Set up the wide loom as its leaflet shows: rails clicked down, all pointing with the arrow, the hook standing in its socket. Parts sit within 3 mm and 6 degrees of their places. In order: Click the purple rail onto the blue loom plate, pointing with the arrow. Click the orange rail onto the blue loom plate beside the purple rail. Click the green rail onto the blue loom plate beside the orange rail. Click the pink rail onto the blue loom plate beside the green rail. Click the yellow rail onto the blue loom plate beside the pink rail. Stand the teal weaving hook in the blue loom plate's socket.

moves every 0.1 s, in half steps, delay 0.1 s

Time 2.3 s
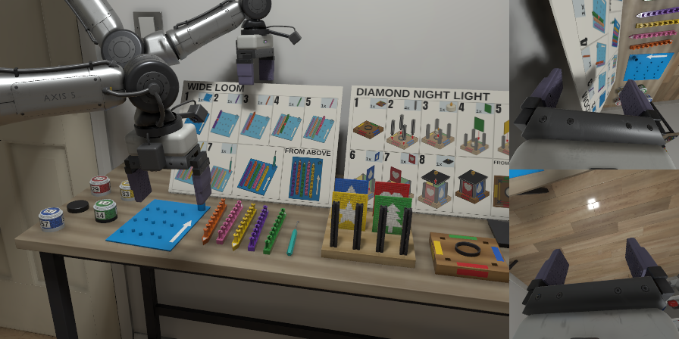C521 R467574421510599506596492473094e383526396 L498553549503600492453494412094e421534537

hold
R500494500 L500494500
R500480500e500482500 L500480500e500482500
R500464500e500464500 L500464500e500464500
R502456499e500454500 L502456499e500454500
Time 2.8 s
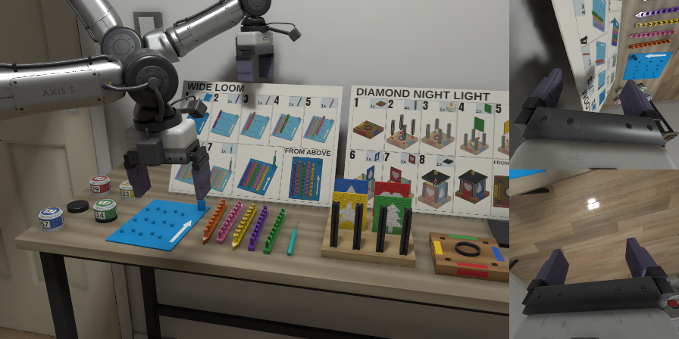C521 R467570421510599506596492473094e383522396 L498549549503600492453494412094e421531537

R500460500e500458500 L500458500e500456500
R498468501e499462502 L500466500e498462501
R500482500 L500482500
hold
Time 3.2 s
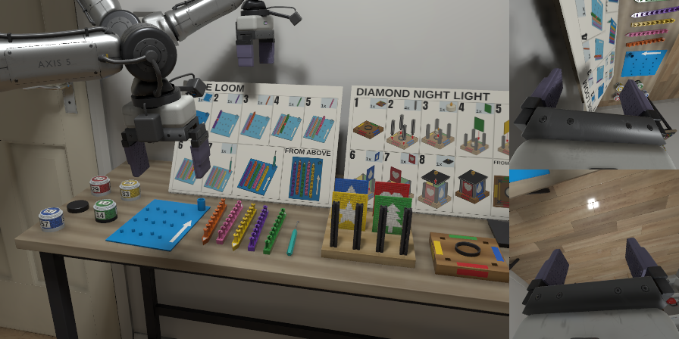C521 R467563421510599506596492473094e383514396 L498542549503600492453494412094e421523537

hold
hold
hold
L500500500
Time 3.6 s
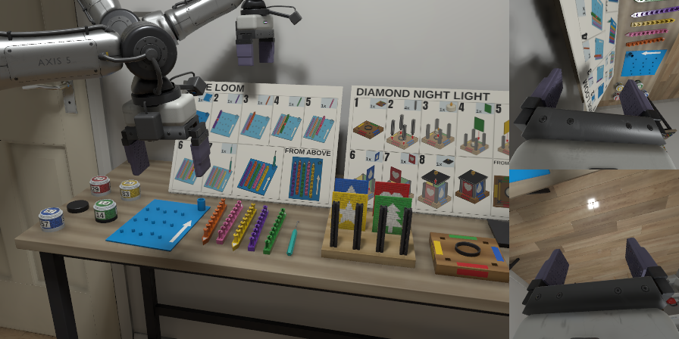C521 R467563421510599506596492473094e384515396 L498542549503600492453494412094e421523537

B500500492
B500500478
B500500467
B500500468
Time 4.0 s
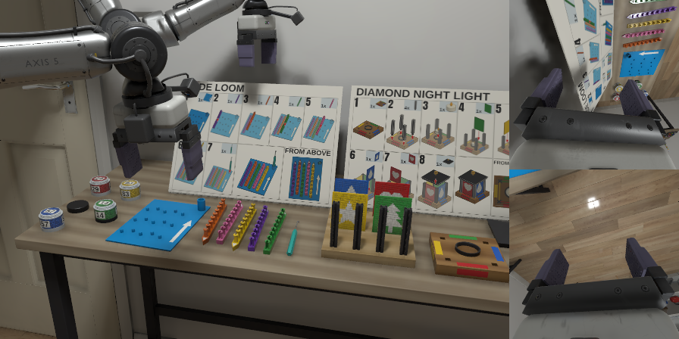C521 R462563415510599505594492468094e377515395 L500542541502600491448494415094e422523533

B500500481
B504500495
B513501501
B524502502
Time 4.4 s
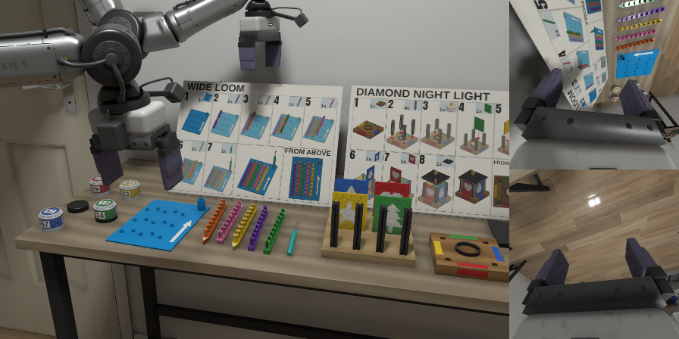C521 R460563411510599505593492465094e375515393 L502542535502600492445494417094e425523530

R504498499 B535503501
B544504500
B552505500
B559505500
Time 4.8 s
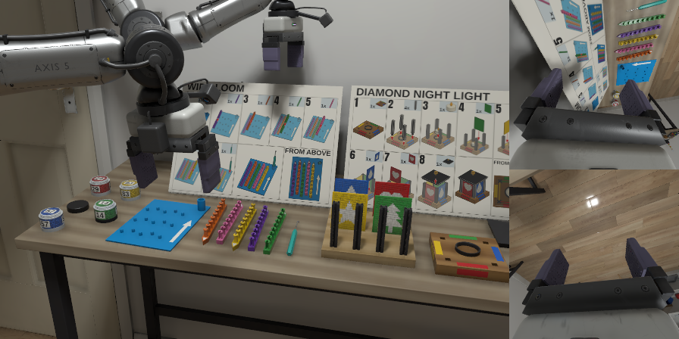C521 R478563407510599505593492465094e393515389 L520542532502600491445494417094e443523526

B564505500
B567506500
B567506501
B567506501
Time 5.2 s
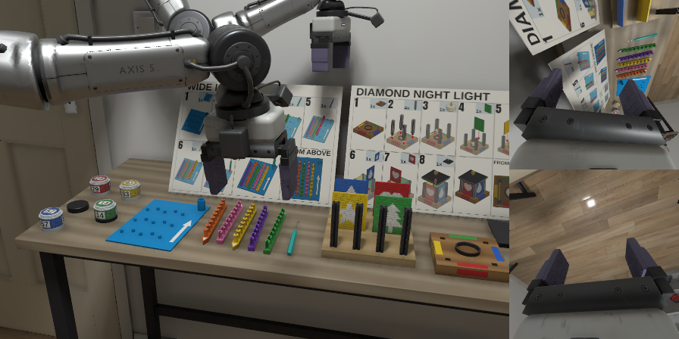C521 R506563401510599505593492465094e421515383 L548542525502600491445494416094e470523520

B565506500
B561505500
B554504500
B546504500
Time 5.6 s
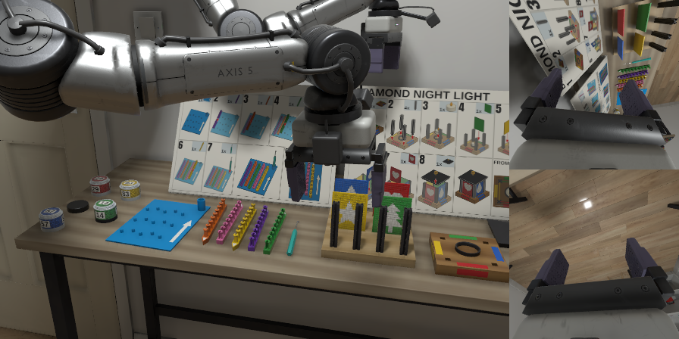C521 R532563395510599505593492465094e447515377 L574542519502600491445494416094e496523514

B538504500
B528502500
B518501500
hold
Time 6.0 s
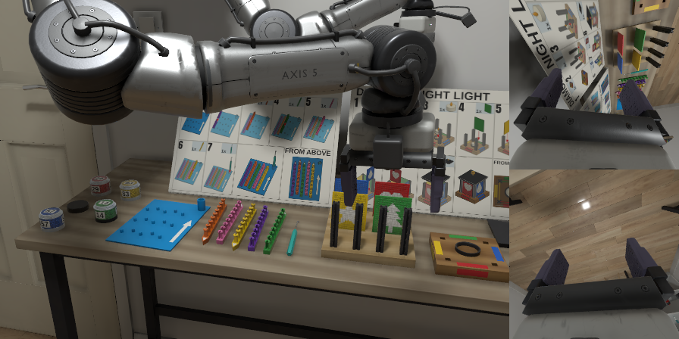C521 R545563391510599505593492465094e459515374 L587542516502600491445494416094e509523511

hold
hold
hold
hold
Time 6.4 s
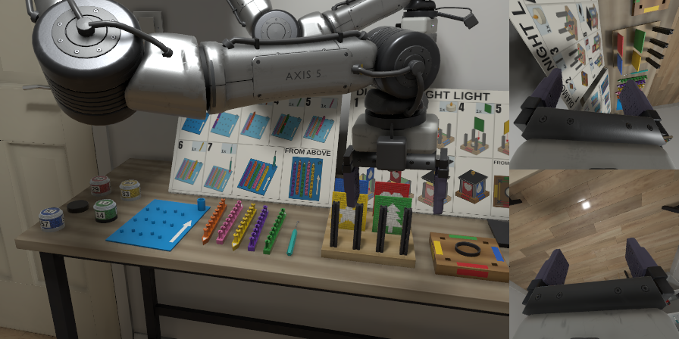C521 R544563392510599505593492465094e459515374 L586542517502600491445494416094e509523512

hold
hold
R491508521502498499460
R479516542504498500460
R465526566506496500460
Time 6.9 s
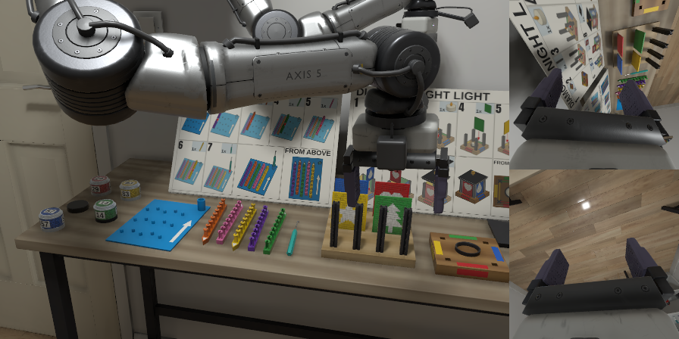C521 R543564395510599506594492466094e458516375 L587542517502600491445494416094e509523511

R459530581508494499500
R456536589510494498460
R457536591510494498460
R455536591511494500460
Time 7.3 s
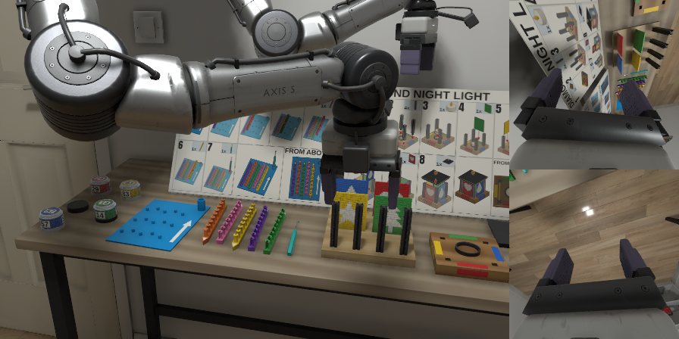C521 R535571412511599513595493469067e451523380 L586542517502600491445494416094e509523511

R455534591509494501463e476528528
R454534589509496501500e476526528
R454534589510496498500e474528533
R455534591510494498500e473528538
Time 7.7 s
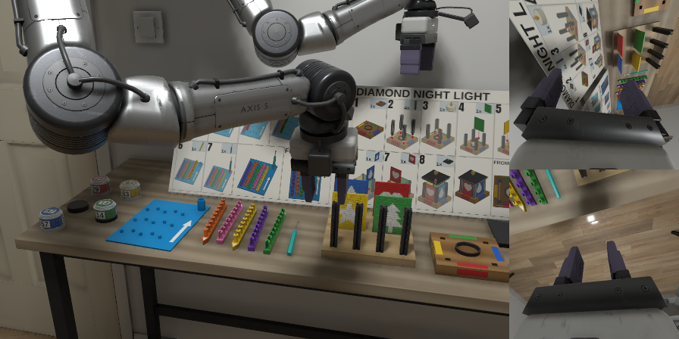C521 R525578431510598519596496472031e446529387 L587542517502600491445494416094e509523511

R454536589509494501500e477528541
R455534591511494500500e477526542
R454534589511494500500e477526542
R454534589509494501500e478524544
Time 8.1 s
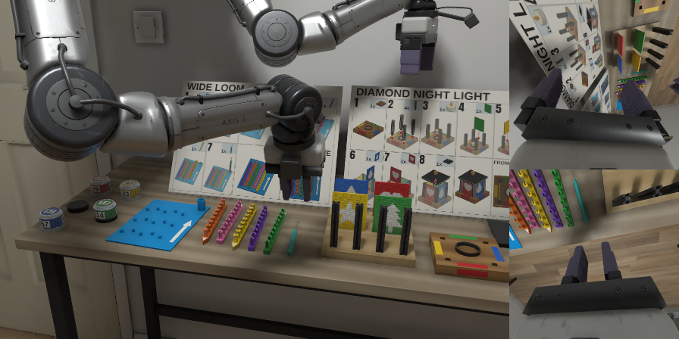C521 R515586451509596527597497476026e441535396 L586542517502600491445494416094e509523511

R454536589509496501500e479522546
R455534591511496500500
R455536587511496500500
R462546576508496499500
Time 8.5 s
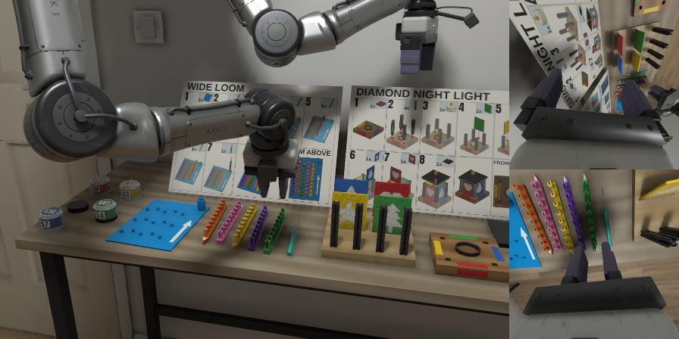C521 R505593470508594534598499480026e436540407 L586542517502600491445494416094e509523511

R470554558506496500500
R484552531
R495542508
R499522498
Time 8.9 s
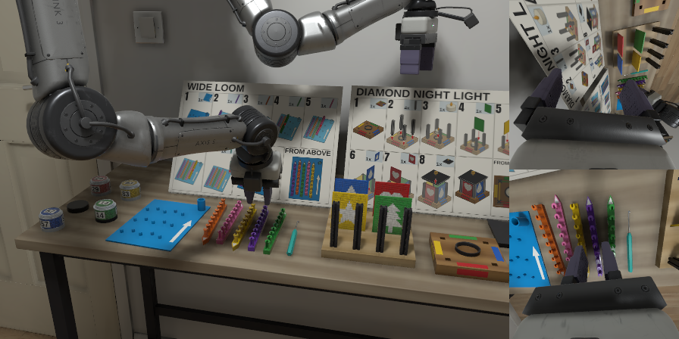C521 R500604481507592538598500482026e435542414 L586542517502600491445494416094e509523511

R500506500
hold
hold
R500516500e506500500
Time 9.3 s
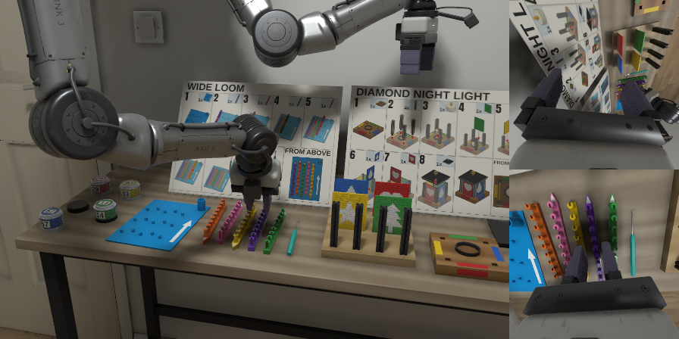C521 R500606481507592538598500482026e435542414 L586542517502600491445494416094e509523512

R500532500e508500505
R500540500e506502511
R500538500e505502513
R500532500e506502511
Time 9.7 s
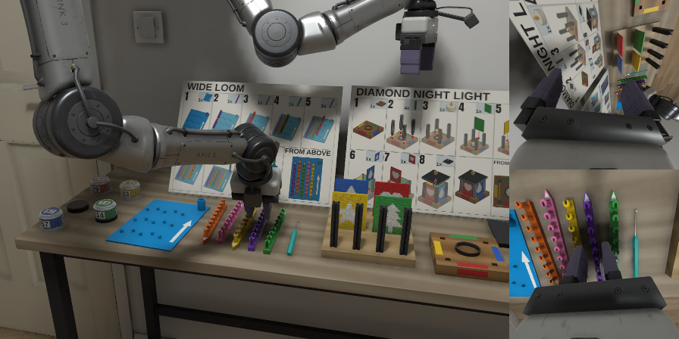C521 R500613481507592538598500482026e436542416 L586542517502600491445494416094e509523511

R500524500
R500514500
hold
hold
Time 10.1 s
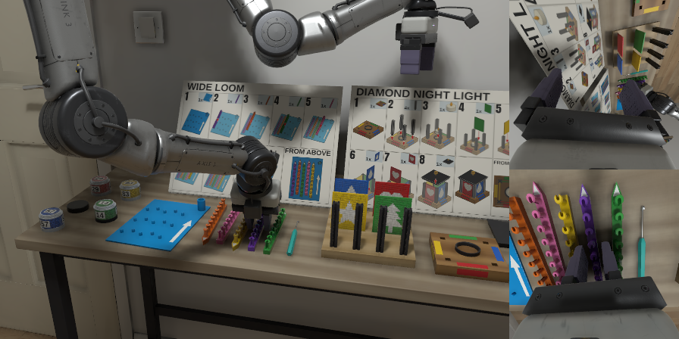C521 R500617481507592538598500482026e437542417 L586542517502600491445494416094e509523511

R499500498500500500474
hold
hold
hold
hold
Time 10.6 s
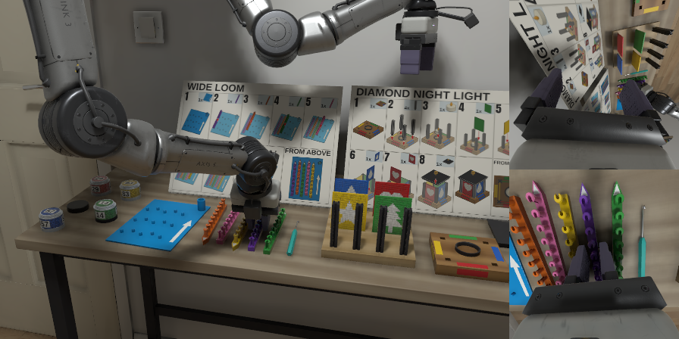C521 R500617481507592538598500482011e437542417 L586542517502600491445494416094e509523511

hold
hold
hold
R500478500
R496454501
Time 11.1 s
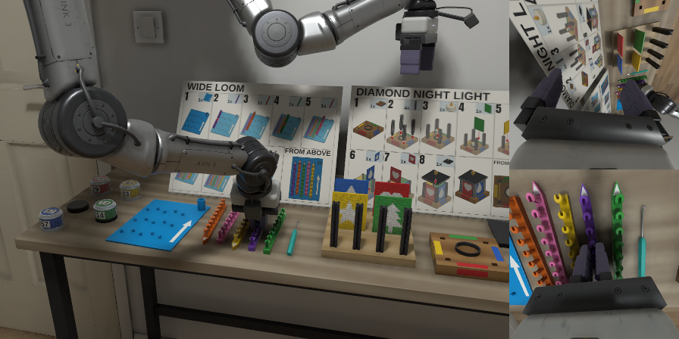C521 R499616481507592538598500482009e436542416 L586542517502600491445494416094e509523511

R480440503500502500500
R460440508
R430462513500502500500e444498480
R408486517500504500500e431498485
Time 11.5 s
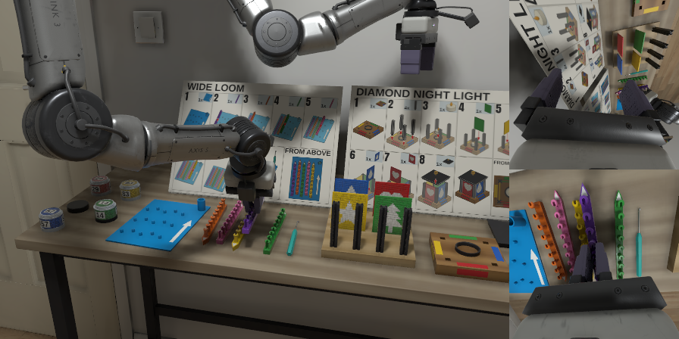C521 R494604482508592538598500481009e428542412 L586542517502600491445494416094e509523511

R397500516500504500500e421496493
R397502516500504500500e418494496
R398500518500504500500e420490497
R397500516500504500500e421486499
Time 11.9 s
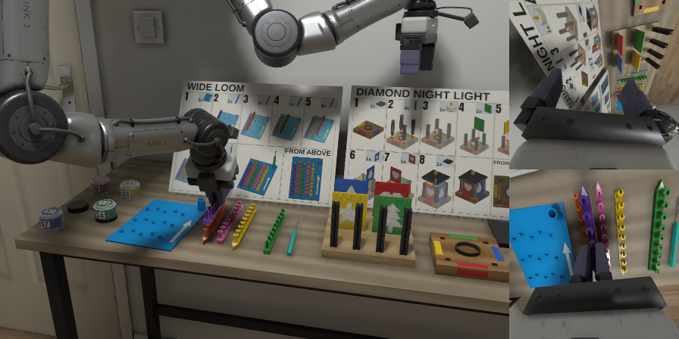C521 R472604485509592537597500478009e411541411 L586542517502600491445494416094e509523511

R397500516501504502500e422482501
R399500516501504502500e422480503
R400500518500504500500e412474515
R399500516500506500500e405468524
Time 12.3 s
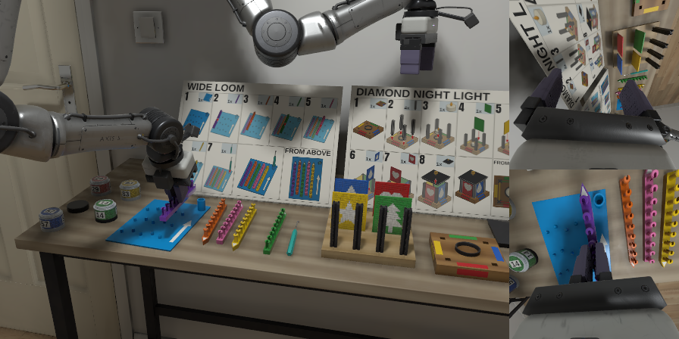C521 R453604488509592537597500475009e398538411 L586542517502600491445494416094e509523512

R402502517e411466524
R414506515500504500500e417466530
R444516510e446476528
R472524506e480492516
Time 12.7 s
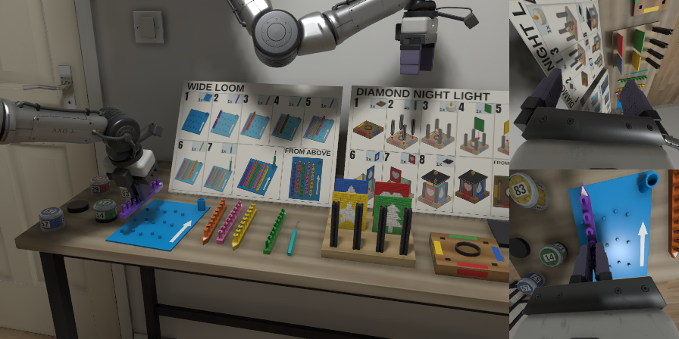C521 R431605492510592537596501472009e376530418 L586542517502600491445494416094e509523511

R496518500e500500504
R499506498e503500501
hold
R500500500
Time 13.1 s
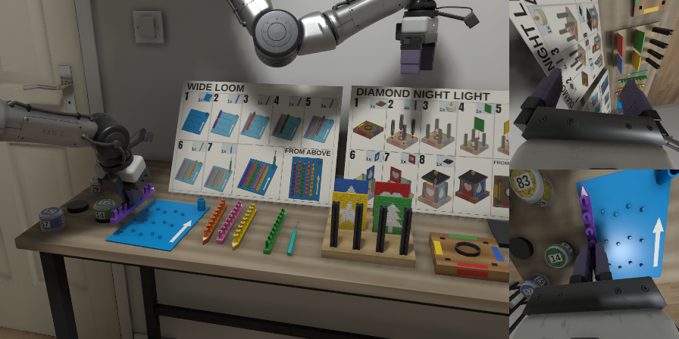C521 R429608492511592537596500471009e376529419 L586542517502600491445494416094e509523512

R502502499
R499512498
R499522496
R499526498499500498500
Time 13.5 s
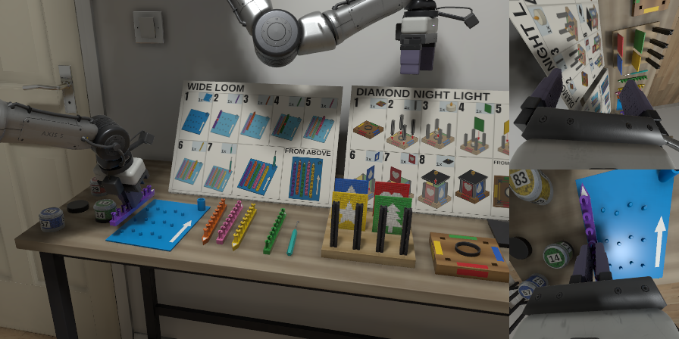C521 R429610492511592537596500471009e377530419 L586542517502600491445494416094e509523512

R502526499
R500520500
R500514500
R500512500
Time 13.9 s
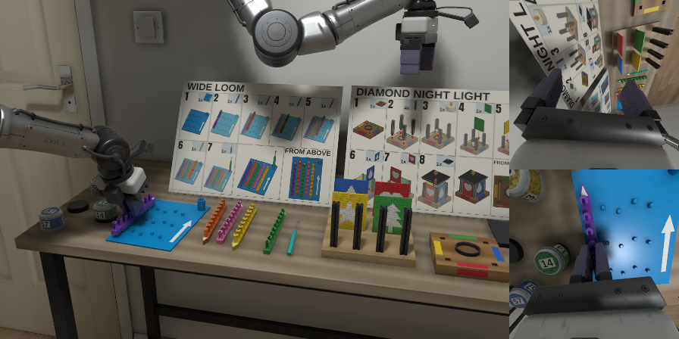C521 R429614492511592537596500472009e378531421 L586542517502600491445494416094e509523512

R500514500
R499514496
R498514494e511506494
R497520492
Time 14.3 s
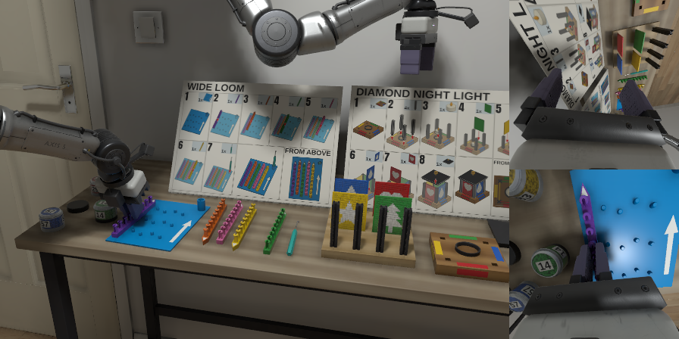C521 R429616492512592537596500471009e379531420 L586542517502600491445494416094e509523511

R497522491
hold
hold
R498512494496498501510
R499504498496498501505
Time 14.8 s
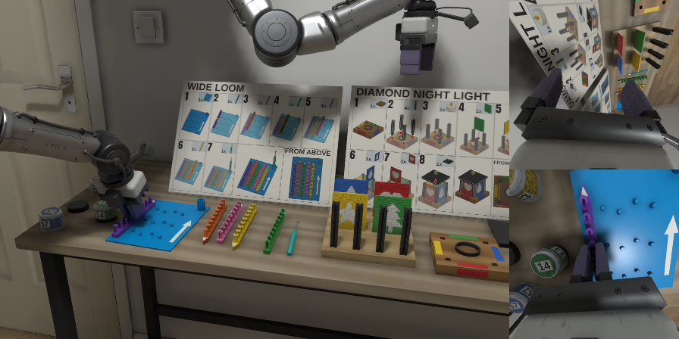C521 R429616492512592538596500471009e379531420 L586542517502600491445494416094e509523512

R499502498
R499500498
hold
R499500498498500501500
hold
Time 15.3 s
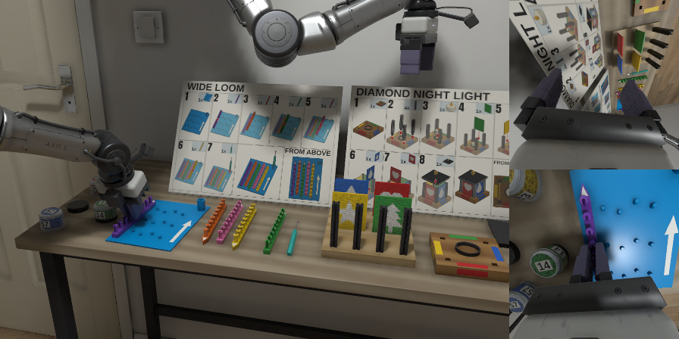C521 R429616492511592537596500472011e379532420 L587542517502600491445494416094e509523511

hold
hold
hold
R500476500
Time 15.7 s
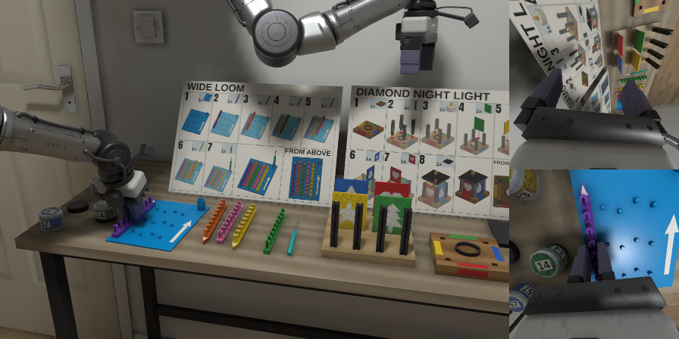C521 R429616492511592537596500472014e379531420 L586542517502600491445494416094e509523511

R504454500500500500512
R530450500500498500500
R561458499498496501500e533518492
R591478498498494501500e561532497
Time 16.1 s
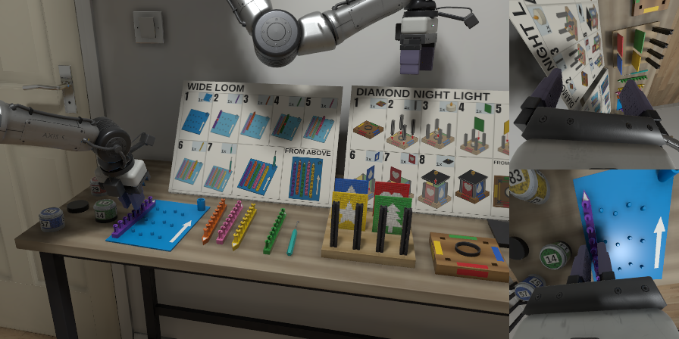C521 R433607491511592537596500473014e380532419 L586542517502600491445494416094e509523511

R602496499498492501500e577538506
R606504497496492501500e585538511
R607506497496492501500e588534513
R603506496498492501500e588528513
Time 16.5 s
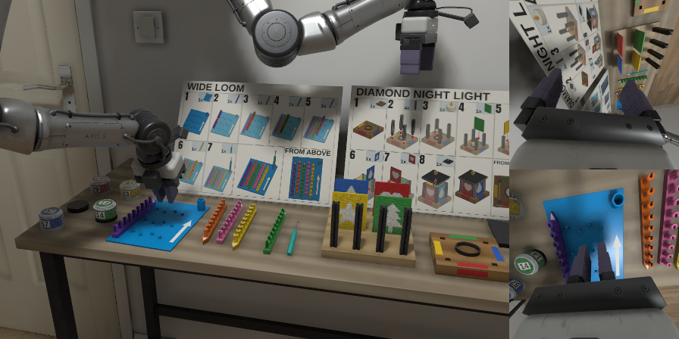C521 R455606491508593535598500478023e398540421 L586542517502600491445494416094e509523511

R595506497498492501500e581522513
R574504498e564514511
R549502499498498501500
R523500500
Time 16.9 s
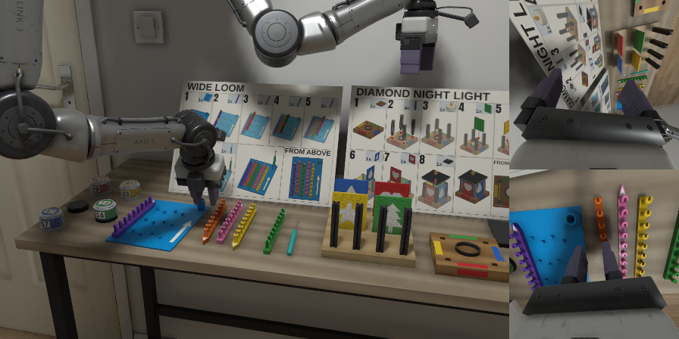C521 R473607491506594534598500482026e412543423 L587542517502600491445494416094e509523511

hold
R500500500
hold
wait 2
R499516498
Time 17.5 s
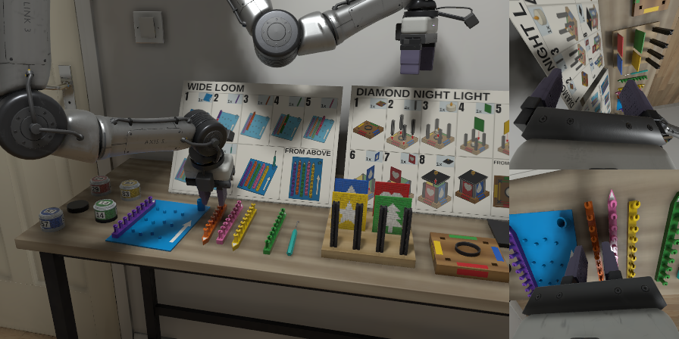C521 R475607491506594534598500483026e412543423 L586542517502600491445494416094e509523511

R499530498500498500500
R501536497
R502534499
R500530500
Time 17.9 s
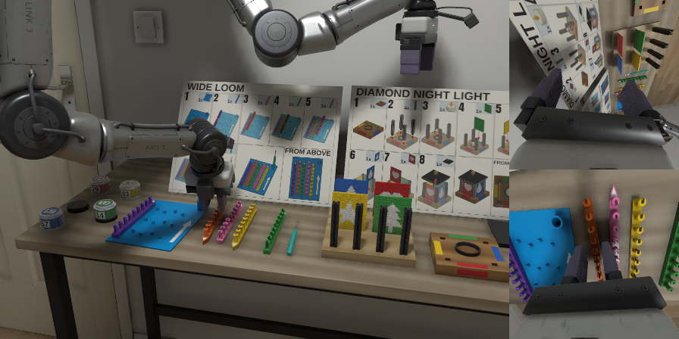C521 R475613490505594534599500484026e414543425 L586542517502600491445494416094e509523511

R500522500
R499512498
hold
hold
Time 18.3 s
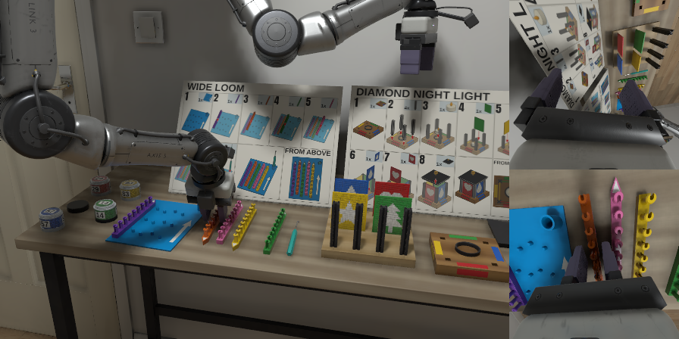C521 R475617490505594534599500483026e414544425 L586542517502600491445494416094e509523511

R498500501499500498473
hold
R500500500500500500500
hold
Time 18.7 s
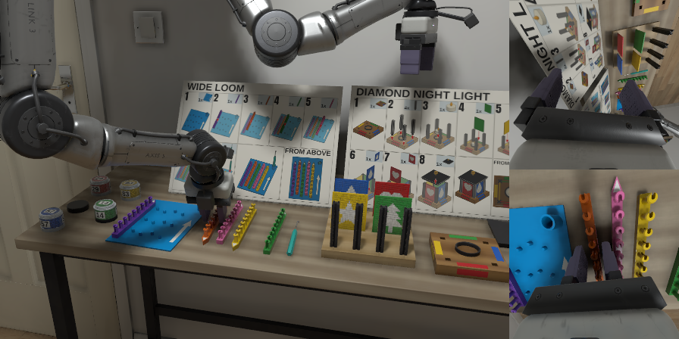C521 R475617490506594534599500483026e414544425 L586542517502600491445494416094e509523511

hold
hold
hold
hold
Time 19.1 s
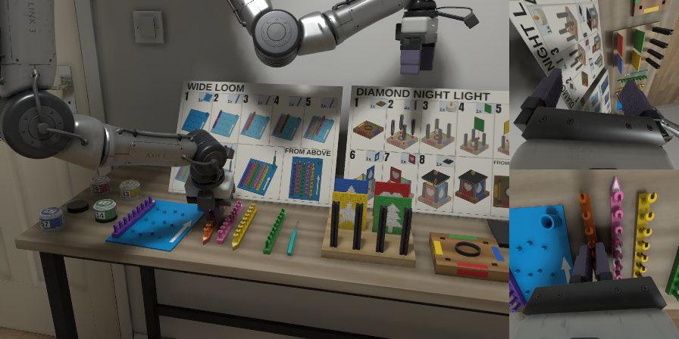C521 R475617490506594534599500483009e414544425 L586542517502600491445494416094e509523511

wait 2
R500476500e498498490
R498454501500498500500e494498483
R492442501500486500500e497498475
R482442502500468500500
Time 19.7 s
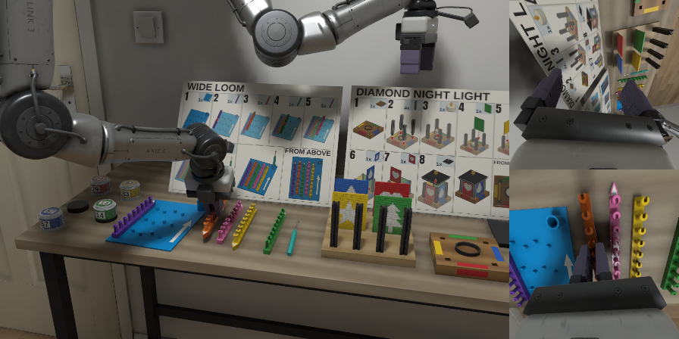C521 R475611490505594534599500485009e413543422 L587542517502600491445494416094e509523511

R474462503500448500500
R467488504501432502500
R463498503501426502500
R462500501500424500500e552496474
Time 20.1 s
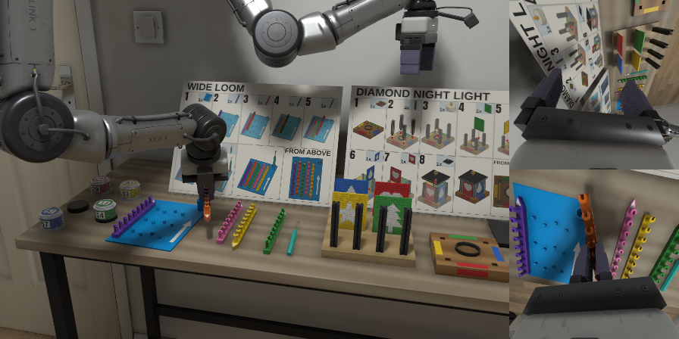C521 R469604491491594533597500526009e420543416 L586542517502600491445494416094e509523511

R460502502500424500500e553496481
R462500501500424500500e551496488
R462500501501426502500
R464500500498426501500
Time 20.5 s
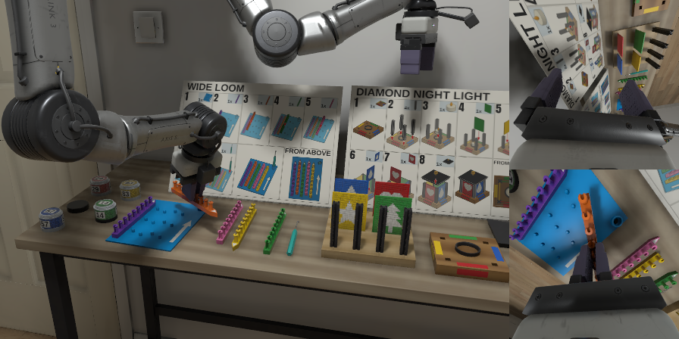C521 R460604491475594523567499574009e431542412 L586542517502600491445494416094e509523511

R466500500500424500500
R466500500500426500500
R465500498500426500500e545496511
R466498500500426500500e546496515
